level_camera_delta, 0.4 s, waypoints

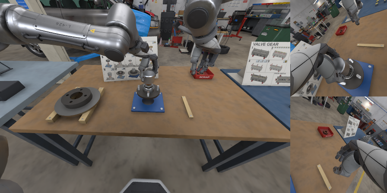R 232 203 397, 0 100 0, 88 0 47, 27, tips 15 29 134, 25 72 135, 7 72 135, -11 44 72. L 17 239 410, 0 100 0, -67 0 -75, 54, tips 13 -15 134, 26 -84 135, 7 -85 135, -12 -47 60. Base. Camera 413, 0 67 74, 100 0 0

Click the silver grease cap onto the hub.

R500500500500500500501t500500500i500500501m500500500r500500500 L501514499500500500483t507440474i497532491m499530489r501501502 B500500500
